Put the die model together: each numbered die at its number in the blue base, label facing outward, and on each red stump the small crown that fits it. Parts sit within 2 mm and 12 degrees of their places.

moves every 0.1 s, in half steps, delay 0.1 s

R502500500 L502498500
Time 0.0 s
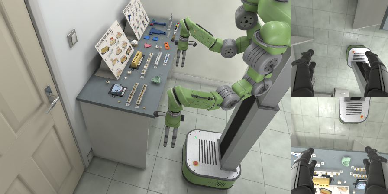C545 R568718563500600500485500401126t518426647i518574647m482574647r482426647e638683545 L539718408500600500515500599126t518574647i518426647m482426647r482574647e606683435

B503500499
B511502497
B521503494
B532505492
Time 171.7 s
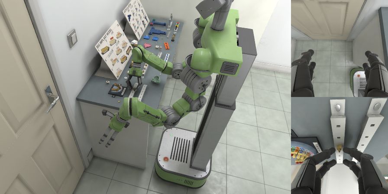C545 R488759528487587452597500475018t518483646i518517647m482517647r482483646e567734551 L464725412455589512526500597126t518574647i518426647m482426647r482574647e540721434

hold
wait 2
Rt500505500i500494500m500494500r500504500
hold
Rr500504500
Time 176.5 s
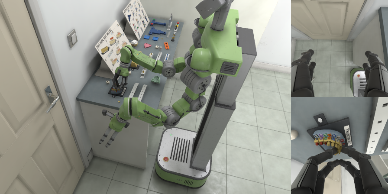C545 R462756527475587457587501451007t518489646i518511646m482504646r482494646e549730550 L464725412455589512526500597126t518574647i518426647m482426647r482574647e540721434

R504514501
R502512500
R502510500
hold
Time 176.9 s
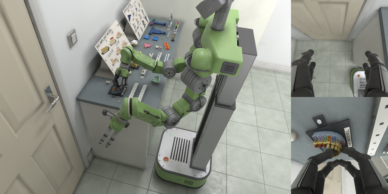C545 R462758527474587457587501451007t518489646i518511646m482504646r482494646e550731550 L464725412455589512526500597126t518574647i518426647m482426647r482574647e540721434

hold
hold
R502498500t500507497i500490496m500490495r500510495
R502492500t500501500i500499500m500499500r500501500
R503484503t500499500i500501500m500501500r500499500
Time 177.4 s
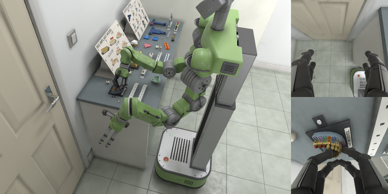C545 R462758527475587458587501450007t518488646i518512646m482504646r482493646e549731550 L464725412455589512526500597126t518574647i518426647m482426647r482574647e540721434

R503478503t500498500i500501500m500502500r500499500
R504482501498500500500i500502499m500502499r500498499
Rt500496500i500504500m500508500r500494500
Rt500498500i500502500m500509500r500494500
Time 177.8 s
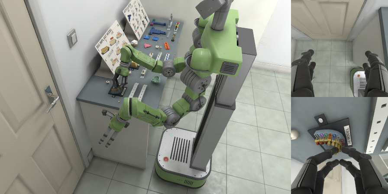C545 R462755527475587457587501450010t518487646i518513646m482506646r482491646e549730550 L464725412455589512526500597126t518574647i518426647m482426647r482574647e540721434

Rr500494500
R502498502t500502500i500498500m500497500r500503500
R502492502t500504500i500496500m500496500
R502486502t500504500r500504500
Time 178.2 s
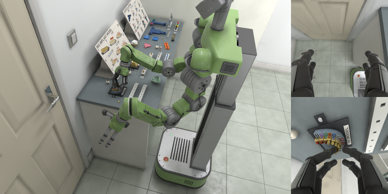C545 R462755527475587457587500451014t518485646i518515646m482514646r482486646e549730550 L464725412456589512526500597126t518574647i518426647m482426647r482574647e540721434

R502488502t500504500i500496500m500495500r500505500
Rt500504500i500496500r500505500
Rt500504500i500496500m500496500
R504502501t500504500i500496500m500496500r500504500
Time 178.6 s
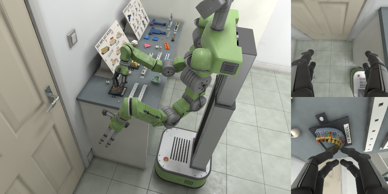C545 R462753527475587457587500451004t518490646i518510646m482508647r482492647e548729550 L464725412455589512526500597126t518574647i518426647m482426647r482574647e540721434

R504506501t500504500i500496500
R502510500t501500500i500499500m500498499r500502499
R502512500t500506497i500490496m500489495r500512495
R502512500i500492496m500490495r500511495
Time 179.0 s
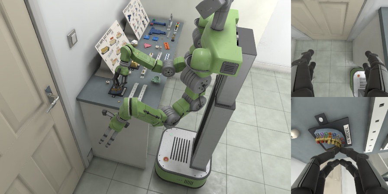C545 R462754527475587457587500451000t518494647i518507647m482507647r482493647e549729550 L464725412455589512526500597126t518574647i518426647m482426647r482574647e540721434

R504512501
R502512502t500505498r500509496
hold
Ri500492497m500490496r500510496
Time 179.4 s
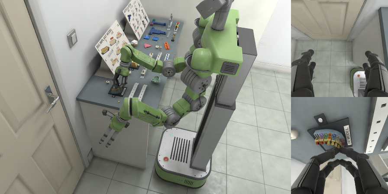C545 R462755527475587457587501451000t518494646i518507646m482506647r482494647e549730550 L464725412455589512526500597126t518574647i518426647m482426647r482574647e540721434

Rt500506498i500490496m500488495r500511495
Rt500507497i500489495m500487494r500513494
Rt500508497i500487495m500486493r500514493
Rt500508496i500486494m500485492r500515492
Rt500507497i500489495m500488494r500512494
R504506501t500502499i500496498m500496498r500504498
R504500501t500499500i500501500m500501500r500499500
R502496500t500498500m500501500r500499500
R504492501t500498500i500503500m500502500r500498500
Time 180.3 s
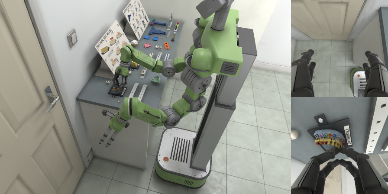C545 R462755527475587457587500451000t518494646i518507646m482506647r482494647e549730550 L464725412455589512526500597126t518574647i518426647m482426647r482574647e540722434

R507484504t500497500i500503500m500502500r500498500
R515480507t500494500i500506500m500507500r500493500
R529482517t500494501i500506501m500508500r500492500
R542486524t500495501m500506500
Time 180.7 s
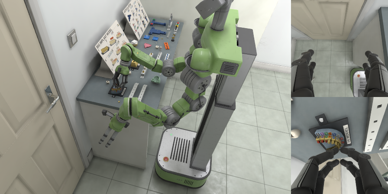C545 R463752528475587457587500451005t518490646i518511646m482509647r482491647e549729550 L464725412455589512526500597126t518574647i518426647m482426647r482574647e540721434

R553490530r500497500
R556496533
R553500530
R543500526
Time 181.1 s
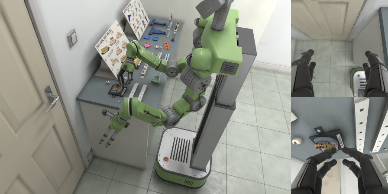C545 R472751533475586457587501450013t518485647i518515647m482515647r482485647e557732552 L464725412456589512526500597126t518574647i518426647m482426647r482574647e540721434

R535500520t501499500
R526500514
R515500507
hold
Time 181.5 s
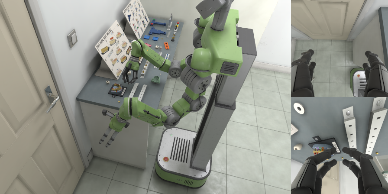C545 R480751537475586457587501450014t519485647i518515647m482515647r482485647e562733553 L464725412456589512526500597126t518574647i518426647m482426647r482574647e540721434

hold
R502498500
B500501500
B499506500
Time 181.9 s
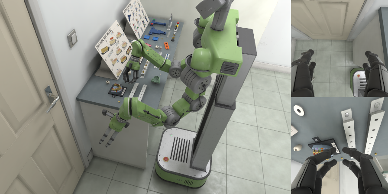C545 R480751538475587457587500450015t519484647i518515647m482515647r482485647e563733553 L464725412455589512526500597126t518574647i518426647m482426647r482574647e540721434

B496516500
B492529500
B490541500
B488550500
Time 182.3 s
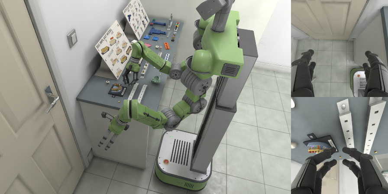C545 R480751531475586456587500450015t519484647i518515647m482515647r482485647e563733547 L464724405455589511526501597126t518574647i518426647m482426647r482574647e540721428

B486556500
B485559500
B485560500
B485558500
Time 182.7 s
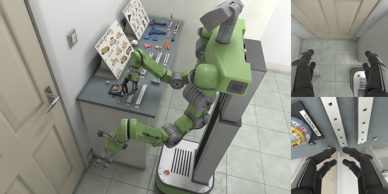C545 R480751505475587457587500451015t519484647i518515647m482515647r482485647e562733524 L463725380455589512526500597126t518574647i518426647m482426647r482574647e539721406

B486554500
B488547500
B491537500
B494526500
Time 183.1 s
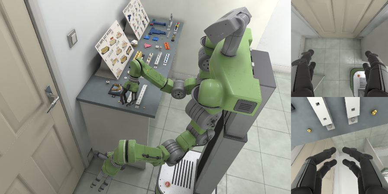C545 R480750483475587457587500451015t519484647i518515647m482515647r482485647e562733501 L463725357455589512526500597126t518574647i518426647m482426647r482574647e539721383

B497513500
hold
R503500507
hold
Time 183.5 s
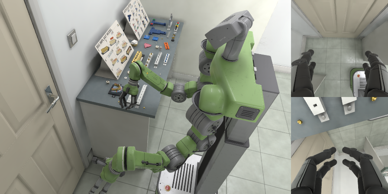C545 R479751479475587457587500451015t519484647i518515647m482515647r482485647e562733494 L463725353456589512526500597126t518574647i518426647m482426647r482574647e539721376

hold
hold
hold
hold
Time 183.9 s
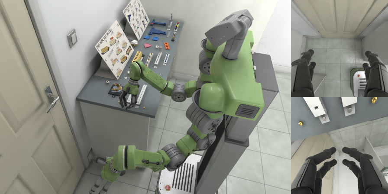C545 R479751479475587457587500450015t519484647i518515647m482515647r482485647e562733494 L463725353455589512526500597126t518574647i518426647m482426647r482574647e539721376

hold
hold
Rt500496501i500504501m500504501r500496501
Rt500481505i500519505m500519505r500481505
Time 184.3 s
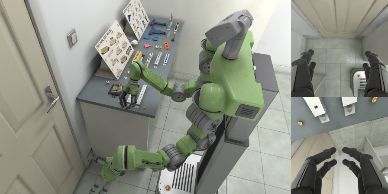C545 R479751479475587457587500451015t519484647i518515647m482515647r482485647e562733494 L463725353455589512526500597126t518574647i518426647m482426647r482574647e539721375

Rt500465504i500539504m500540504r500460504
Rt500451499i500546500m500547500r500453500
Rt500460495i500542495m500542495r500458495
hold
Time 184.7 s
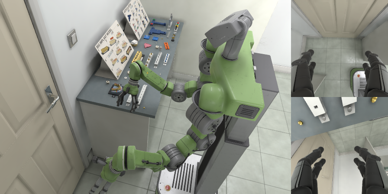C545 R479751479475587457587500451096t519442650i518555651m482556651r482444651e562733494 L463725353455589512526500597126t518574647i518426647m482426647r482574647e539721375

hold
Rt499496500i500505499
hold
Rt500499500
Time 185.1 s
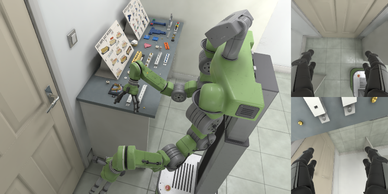C545 R479751479475587457587500451126t519426647i518574646m482574647r482426647e562733494 L463725353455589512526500597126t518574647i518426647m482426647r482574647e539721375

Rt500502500i500499500m500499500r500501500
R502492500t500507500i500493500m500494500r500506500
R503480503t500512500i500488500m500489500r500511500
R509474514500506500500t500511500i500489500m500489500r500511500
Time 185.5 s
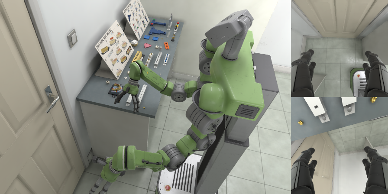C545 R479750479475587457587500451124t518430647i518570647m482570647r482430647e562733494 L463725353455589512526500597126t518574647i518426647m482426647r482574647e539721375

R520474531500512498500t500509499i500489499m500489499r500511499
R532482552501520496500t500506500i500489500m500489500r500511500
R538490570501526494500t500505500i500489500m500489500r500511500
R545498584504530493500t500505500i500488500m500488500r500512500
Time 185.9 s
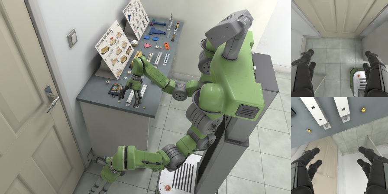C545 R483746486472587460581499442098t518442647i518555647m482556647r482444647e564731495 L463725353456589512526500597126t518574647i518426647m482426647r482574647e539721375

R552500591504534493500t500507500i500488498m500488498r500512498
R555502596504536493500t500508500i500488493m500488493r500512493
R554502598504536493500t500508500i500488487m500488487r500512487
R554502598504536493500t500509498i500488486m500488486r500512486
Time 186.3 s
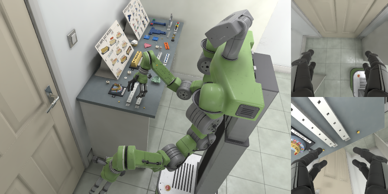C545 R493746505468589469565497424074t518450647i518540643m482540643r482460643e572731498 L463725353455589512526500597126t518574647i518426647m482426647r482574647e539721375

R554502598504538491500t500509494i500490490m500489490r500511490
R556502598502538490500t500509490i500490495m500490495r500511495
R556500600504536491500t500509488i500490499m500490499r500510499
R556500600504536493500t500511489i500488500m500488500r500512500
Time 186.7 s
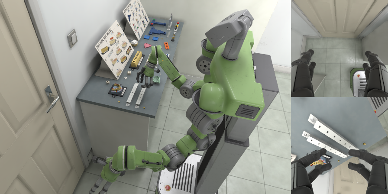C545 R506746528466592480540495408046t518463637i518525631m482525631r482475631e578729500 L463725353455589512526500597126t518574647i518426647m482426647r482574647e539721375

R556502598504538493500t500510493i500493500m500495500r500505500
R558502599504538491500t500508497i500495500m500495500r500505500
R558502601504536491500t500508499i500496500m500496500r500503500
R558500601504536493500t500510500i500497500r500503500
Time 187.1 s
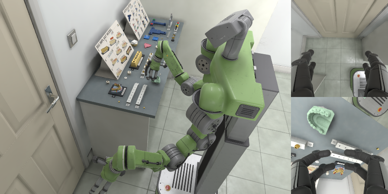C545 R515746546467594489518495402028t518474631i518518631m482519631r482482631e580728502 L463725353455589512526500597126t518574647i518426647m482426647r482574647e539721375

R558502599504538493500t500502500i500497499m500497499r500503499
R558500599504538491500t500506497i500490495m500490495r500511495
R558500599504538491500t500503500i500499500m500500499r500501500
R554508592504534493500t500504498i500496498m500496498r500504498
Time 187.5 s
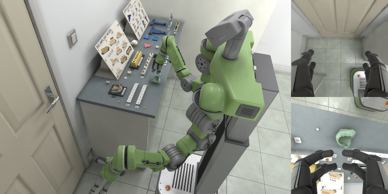C545 R527747567470595499492497400014t518481629i518511628m482512629r482489629e580726509 L463725353455589512526500597126t518574647i518426647m482426647r482574647e539721375

R550520582506530493500t500508497i500493496m500492496r500507496
R536536561503522495500t500502501i500504502m500503502r500496502
R521550535503514497500t500500502i500506503
R510554512m500508504
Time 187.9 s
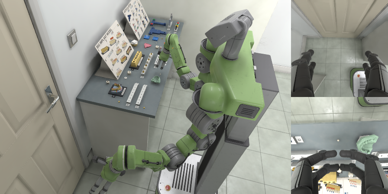C545 R536752582475597506473499404007t518487629i518510628m482509628r482490628e580728517 L463725353455589512526500597126t518574647i518426647m482426647r482574647e539721375

R504548501
R502538498r500499500
R500528498
R500516500
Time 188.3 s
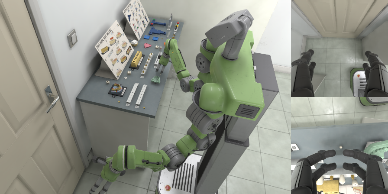C545 R536762583475597507471500404015t518485630i518515631m482515631r482485631e581734515 L463725353455589512526500597126t518574647i518426647m482426647r482574647e539721375

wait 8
R502500498
R500500498
hold
Re508464483
Re508464483
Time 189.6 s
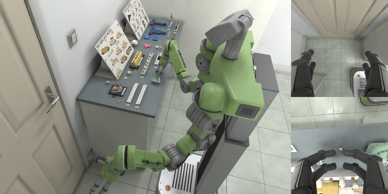C545 R536763583475597507471500404015t518485630i518516631m482515631r482485631e581735515 L463725353455589512526500597126t518574647i518426647m482426647r482574647e539721375

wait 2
R502500498
R498506498500502500500
R492512498
R490516498500502500500
R492518498
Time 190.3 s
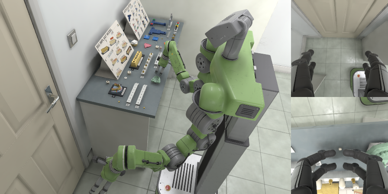C545 R535765583475597507471500404015t518485630i518516631m482515631r482485631e581736514 L463725353455589512526500597126t518574647i518426647m482426647r482574647e539721375

R496516499502502500500
R498514500
R500512498
R502508498
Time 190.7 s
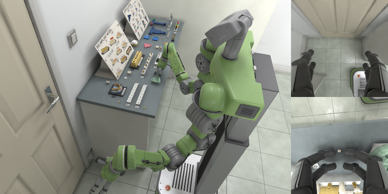C545 R534768582475597508469500405015t518485630i518516631m482515631r482485631e581737514 L463725353455589512526500597126t518574647i518426647m482426647r482574647e539721375

R502504500
hold
hold
R502502498
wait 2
R502498500
R502494500t500499501
hold
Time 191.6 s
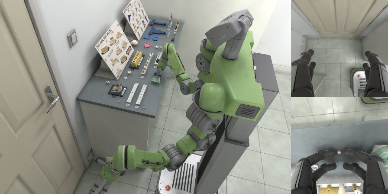C545 R534769582476597508469500405015t518485630i518515630m482515631r482485631e581738513 L463725353455589512526500597126t518574647i518426647m482426647r482574647e539721375

hold
hold
Rt500506500i500495500m500495500r500505500
hold
Ri500495500m500495500r500505500
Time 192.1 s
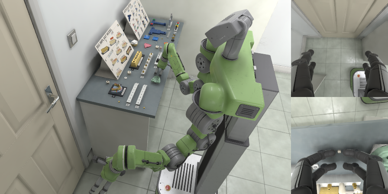C545 R534769582475597508469500405014t518485631i518515631m482515631r482485631e581738513 L463725353455589512526500597126t518574647i518426647m482426647r482574647e539721375

Rt500504500i500495500m500495500r500505500
Rt500503500i500495500m500495500r500505500
Rt500501500i500498500m500495500r500505500
Rt500500498i500498498m500499499r500501499
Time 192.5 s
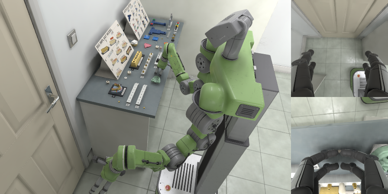C545 R534769583475597508469500405003t518491631i518510631m482509631r482492631e581738513 L463725353455589512526500597126t518574647i518426647m482426647r482574647e539721375

Rt500502497i500495496m500497497r500503497
Rt500504496i500492495m500494495r500506495
Rt500505497m500493496r500507496
Rt500506497i500492496
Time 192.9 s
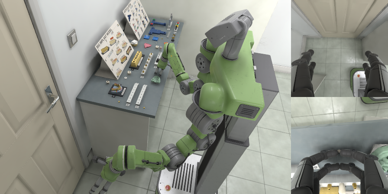C545 R534769583476597508469500405003t518490630i518509630m482506629r482494629e581738513 L463725353455589512526500597126t518574647i518426647m482426647r482574647e539721375

hold
R500496498
R500488498i500491495
R502476498
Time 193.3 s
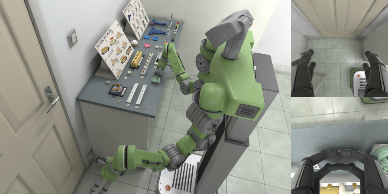C545 R534768582475597508469500405003t518491631i518509631m482506629r482494629e581738513 L463725353455589512526500597126t518574647i518426647m482426647r482574647e539721375

R502466500
R502456500
R502446500
R493442494
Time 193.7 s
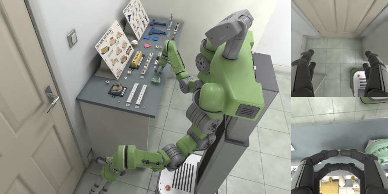C545 R534762582475597508469500405003t518491631i518509631m482506629r482494629e580735515 L463725353455589512526500597126t518574647i518426647m482426647r482574647e539721375

R477444485498502500500
R453456473498504500500
R428476462500506500500
R412492452500508500500
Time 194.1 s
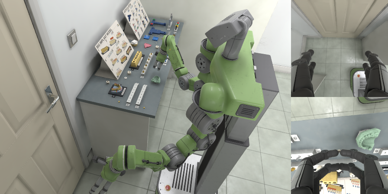C545 R529751580476597508468500405003t518491631i518509631m482506629r482494629e577729517 L463725353455589512526500597126t518574647i518426647m482426647r482574647e539721375

R405498448500508502500
R405498448500508502500
R405500447500508502500
R405498447500508502500
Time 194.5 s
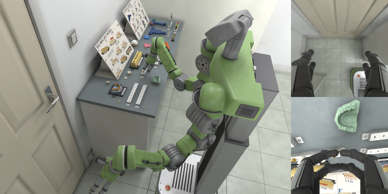C545 R510751570476597510463500407003t518491631i518509631m482506629r482494629e569730515 L463725353455589512526500597126t518574647i518426647m482426647r482574647e539721375

R405498448500506502500
R405498448500506502500
R405498448500508502500
R407498449500508500500
